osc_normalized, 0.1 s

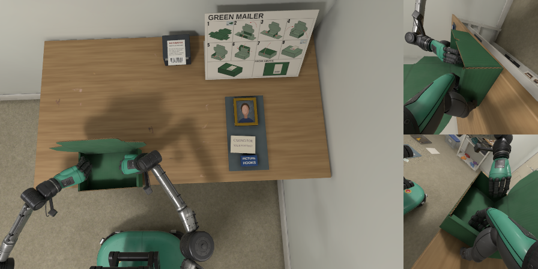R 579 -87 819, 0 -5 -100, -7 100 -5, 57, tips 15 10 124, 21 83 125, 4 83 125, -12 83 121, -27 85 109. L 597 134 836, 66 7 -75, -10 99 0, 4, tips 17 -40 123, 20 -59 123, 4 -60 124, -12 -60 120, -27 -62 109. Base. Camera 526 -355 1928, 18 0 -98, 0 -100 0

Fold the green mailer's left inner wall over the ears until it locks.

[0.000, 0.000, 0.000, 0.000, 0.000, 0.000, -0.23, 0.000, 0.000, 0.000, 0.000, 0.000, 0.000, 0.000, 0.000, 0.000, 0.000, 0.000, 0.000, 0.000, 0.000, 0.000, 0.012, 0.001, 0.000, 0.006, -0.060, 0.001, 0.99, -0.002, 0.027, 0.016, 0.003, -0.015, 0.005, -0.001, -0.009, 0.003, 0.000, 0.000, 0.000, 0.000, 0.000, 0.000, 0.000, 0.000, 0.000]
